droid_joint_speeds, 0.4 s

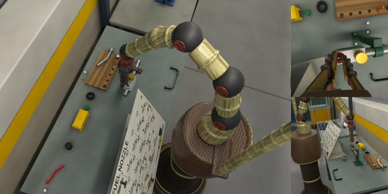R joints 24 21 36 89 1 33 -13, 548 -226 252, 2 0 -100, -19 -98 0, 13. Torso joints 424. Base. Camera 374 526 1556, 2 -46 -89, -97 -23 9

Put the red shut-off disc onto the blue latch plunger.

[0.04, -0.01, 0.03, 0.05, 0.02, -0.05, -0.27, 0.92, 0.000, 0.000, 0.000, 0.000]
